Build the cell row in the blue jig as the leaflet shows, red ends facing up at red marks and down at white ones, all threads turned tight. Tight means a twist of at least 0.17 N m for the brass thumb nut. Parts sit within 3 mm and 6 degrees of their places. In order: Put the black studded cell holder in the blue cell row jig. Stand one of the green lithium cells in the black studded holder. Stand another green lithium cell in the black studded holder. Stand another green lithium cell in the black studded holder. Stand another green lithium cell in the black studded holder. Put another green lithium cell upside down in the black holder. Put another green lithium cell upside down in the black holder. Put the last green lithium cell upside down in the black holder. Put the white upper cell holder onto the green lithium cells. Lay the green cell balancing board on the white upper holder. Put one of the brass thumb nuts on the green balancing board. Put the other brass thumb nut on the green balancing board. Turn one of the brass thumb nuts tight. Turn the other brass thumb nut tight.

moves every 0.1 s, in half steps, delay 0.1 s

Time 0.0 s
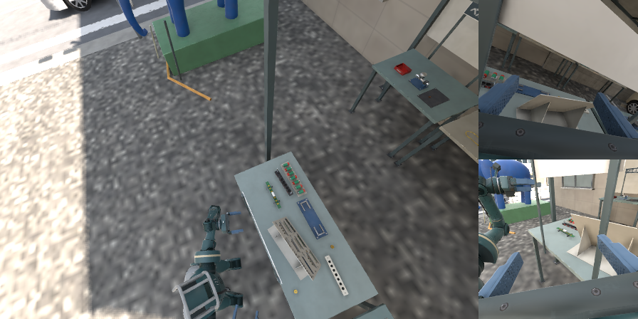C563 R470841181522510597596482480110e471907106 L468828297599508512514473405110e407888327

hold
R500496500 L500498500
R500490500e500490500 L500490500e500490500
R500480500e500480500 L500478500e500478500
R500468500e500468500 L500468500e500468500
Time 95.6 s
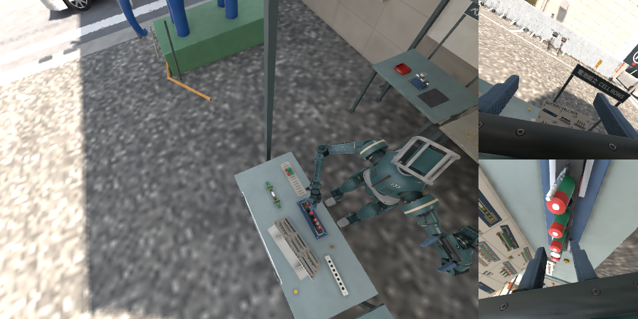C563 R599904329496580440572545553035e626859432 L686773242410508457456473586110e753834233

R486502569506486534500
R485502567505486533500
R486504569505486533500
R487506571508486534500
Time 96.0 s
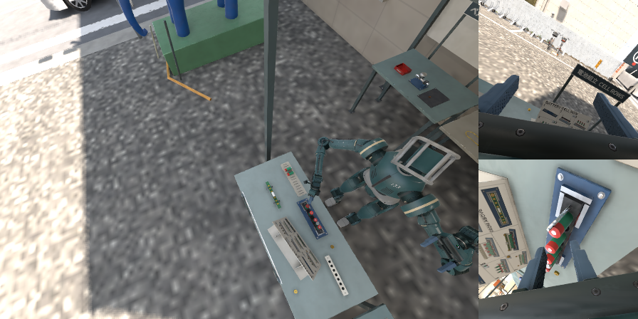C563 R596905346479578441550560563035e631855449 L686773242410508457456473586110e753834233

R486506569510486535500
R486506569510486535500
R486508569511486532500
R486506569511488532500
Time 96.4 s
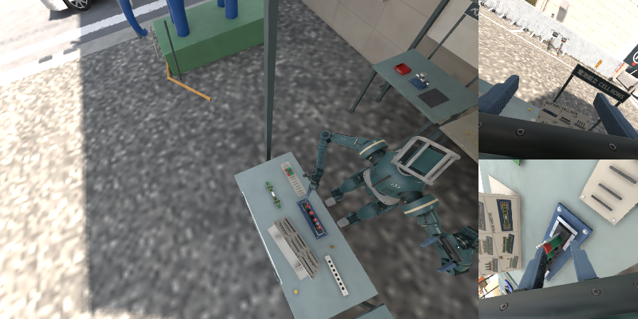C563 R593906359467576444530565570035e635852458 L686773242410508457456473586110e753834233

R486508569514488533500
R486508569514488533500
R486508569516488532500
R484508570518488532500
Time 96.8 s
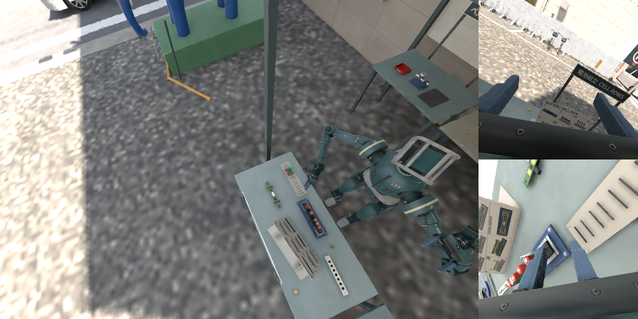C563 R590908373454572448508562578035e642848468 L686773242410508457456473586110e753834233

R484510570518488532500
R485510567517490530500
R483510568519490529500
R484510570521490530500
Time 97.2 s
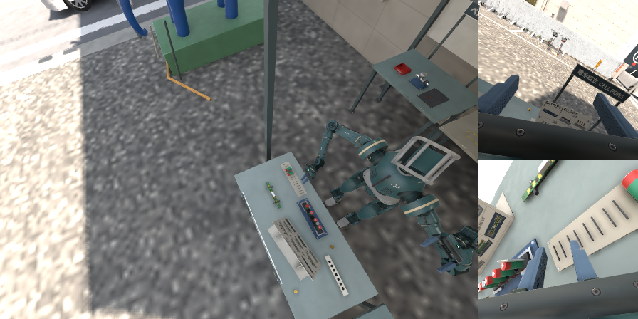C563 R587910388442566453488550586035e649843475 L686773242410508457456473586110e753834233

R484512570521492530500
R483514568521492530500
R481516567523492529500
R482518564525492528500
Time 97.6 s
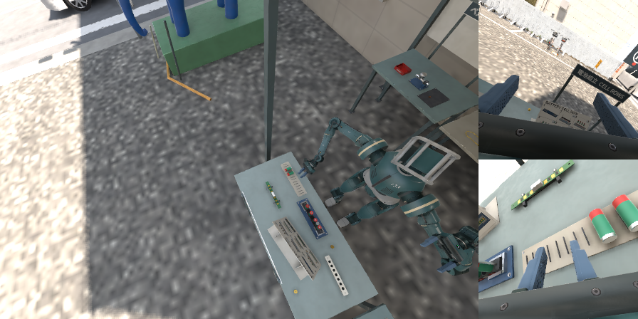C563 R583913403431559459473531591035e654840480 L686773242410508457456473586110e753834233

R480520561525492528500
R479526557524494527500
R479526542520496522500
R482524523516498517500
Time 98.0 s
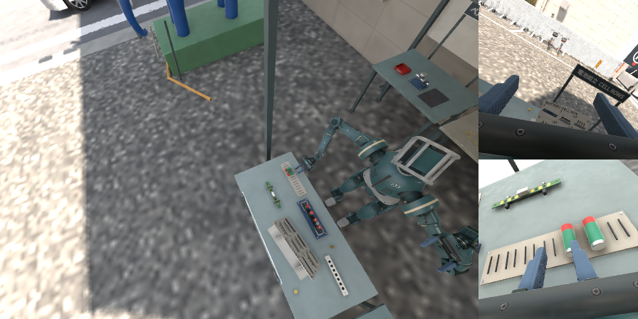C563 R578918416421551466464507593035e657841481 L686773242410508457456473586110e753834233

R487518510511498511500
hold
R498502501
hold
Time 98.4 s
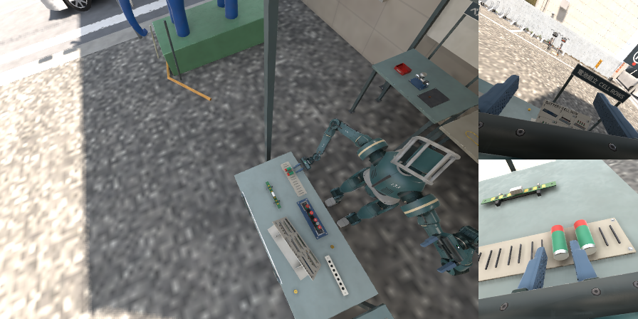C563 R577920417419549468463500593035e656844480 L686773242410508457456473586110e753834233

hold
R494512496
R486524493
R481530491498500501500
R483528492
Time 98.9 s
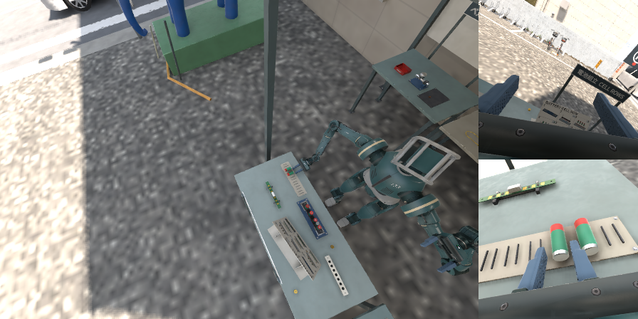C563 R574924416419548468463501593035e655848478 L686773242410508457456473586110e753834233

R491522495
R493514499
R496510500
Re494500496
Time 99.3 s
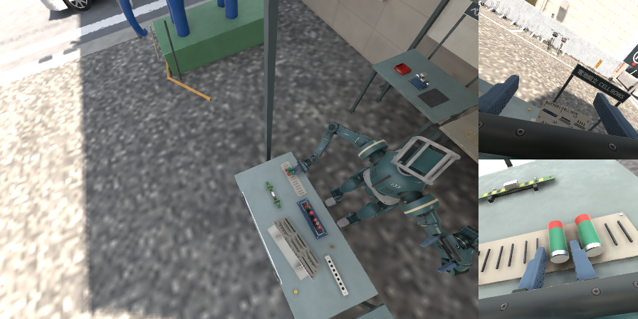C563 R572928416419548467463501593035e655851476 L686773242410508457456473586110e753834233

hold
hold
hold
R500500500500500500481
hold
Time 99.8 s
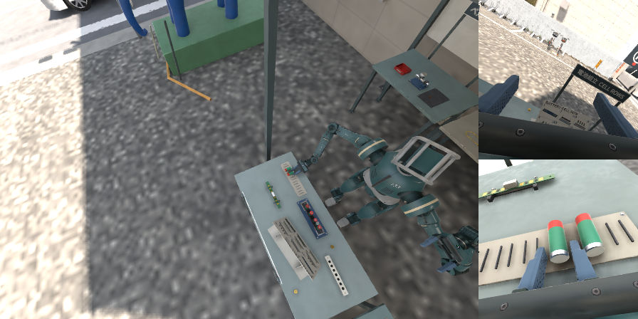C563 R572928415419548467463501593035e654851476 L686773242410508457456473586110e753834233

hold
hold
hold
hold
R502476499498502496500
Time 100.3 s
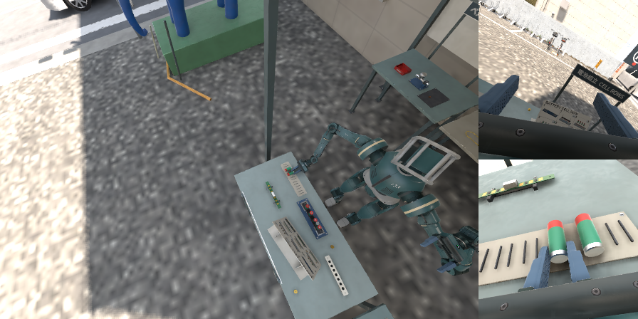C563 R572928415419548467463501593025e654851476 L686773242410508457456473586110e753834233

R502450495497506493500
R503438486494514485500
R507442471491518478500
R511450459488520472500
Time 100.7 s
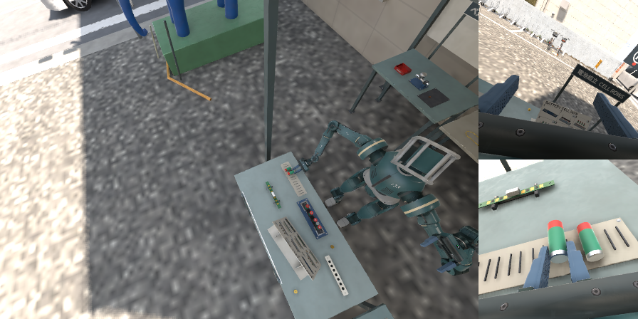C563 R573920414420552470468506595025e653845478 L686773242410508457456473586110e753834233

R513454449487522471500
R517458443487524471500
R518462440486522471500
R515466439486522471500
